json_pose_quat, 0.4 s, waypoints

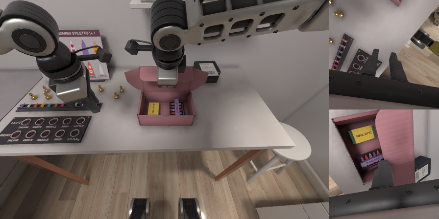R 456 -8 195, 47 0 -88, 88 -1 47, 0. L 369 207 172, 14 0 -99, -93 -35 -13, 24. Base. Head 0 50. Camera 117 0 451, 64 0 -77, 0 -100 0
{"right": {"position": [0.456, -0.008, 0.195], "rotation": [0.171, 0.688, 0.684, 0.172], "gripper": 0.000}, "left": {"position": [0.369, 0.207, 0.172], "rotation": [0.041, -0.820, 0.568, -0.056], "gripper": 0.024}, "base": [0.000, 0.000, 0.000], "head": [-0.001, 0.874]}

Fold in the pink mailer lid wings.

{"right": {"position": [0.460, -0.007, 0.225], "rotation": [0.137, 0.696, 0.691, 0.138]}, "head": [-0.001, 0.873]}
